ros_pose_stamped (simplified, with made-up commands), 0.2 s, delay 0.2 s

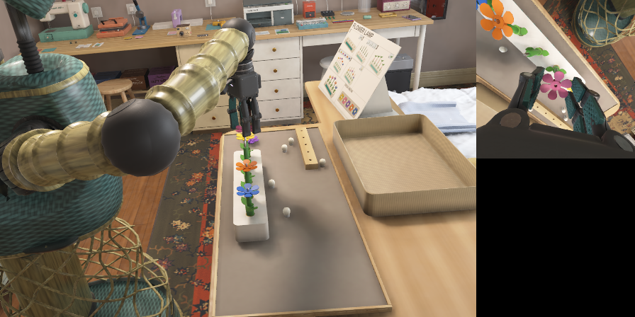R 591 -74 194, 0 0 -100, -49 87 0, 51. Base. Camera 615 -1110 673, -4 87 -49, 100 0 -9
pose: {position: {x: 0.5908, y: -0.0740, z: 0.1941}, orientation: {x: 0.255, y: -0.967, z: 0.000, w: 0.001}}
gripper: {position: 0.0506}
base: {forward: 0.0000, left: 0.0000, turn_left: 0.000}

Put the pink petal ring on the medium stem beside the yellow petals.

pose: {position: {x: 0.5893, y: -0.0734, z: 0.1913}, orientation: {x: 0.255, y: -0.967, z: 0.000, w: 0.002}}
gripper: {position: 0.0408}
